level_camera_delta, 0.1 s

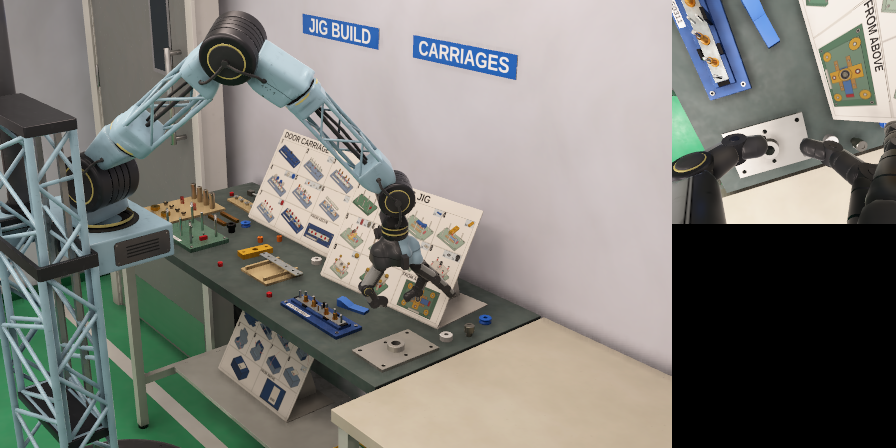R 136 915 1843, 4 99 11, 95 -7 32, 38, tips 0 -32 158, 30 125 157, 0 30 160, -30 124 157. Base. Camera 1011, 0 36 93, 100 0 0

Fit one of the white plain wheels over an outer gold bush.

R538507495496547501501t500500500i500500500m500500500r500499501 B500500500
